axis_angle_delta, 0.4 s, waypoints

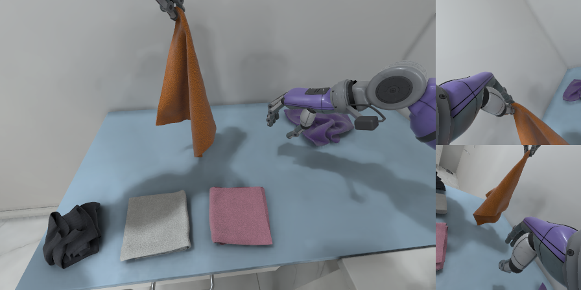R 523 -205 961, 18 18 -97, 68 69 26, 41, tips 15 19 124, 21 74 125, 4 75 125, -12 74 122. L 600 31 1203, 41 -28 -87, -71 50 -50, 0, tips 15 -39 126, 22 -53 126, 3 -48 125, -13 -47 122. Base. Head -6 46. Camera 180 -8 1269, 69 -7 -72, -10 -100 0

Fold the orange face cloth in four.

right position: 0.0 0.0 0.0; gripper: 4.0; thumb: 0.0 0.0 0.0; index: 0.0 0.1 0.0; middle: -0.1 0.0 -0.1; ring: 0.0 0.0 0.0
left position: -0.7 0.3 0.4; rotation: -0.02 0.00 -1.00 12.3; thumb: 0.4 -3.7 -1.9; index: -0.4 2.4 -1.1; middle: 0.2 0.8 -0.4; ring: 0.0 0.0 0.0
base: 0.0 0.0 0.0
head: -0.1 0.0
